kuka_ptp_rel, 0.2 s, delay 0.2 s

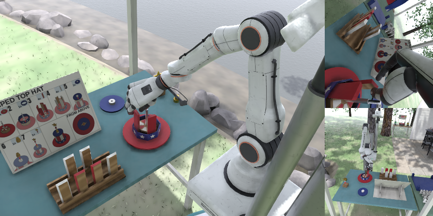R joints 3 11 129 -88 -39 33, 588 93 969, 44 -8 -89, 24 97 3, 10, tips 21 44 177, 22 90 178, 9 62 104, -14 57 89, -31 57 81. Torso joints 573. Base. Camera -168 661 1857, 53 -51 -68, -66 -75 4

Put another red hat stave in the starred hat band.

PTP_REL {A1 -1.76, A2 -0.36, A3 -1.94, A4 -3.42, A5 -6.54, A6 0.60}
GRIP(23.9)
SET_ring({ring_x 0.0, ring_y 0.1, ring_z 0.9})
SET_little({little_x -0.3, little_y -0.5, little_z 1.2})
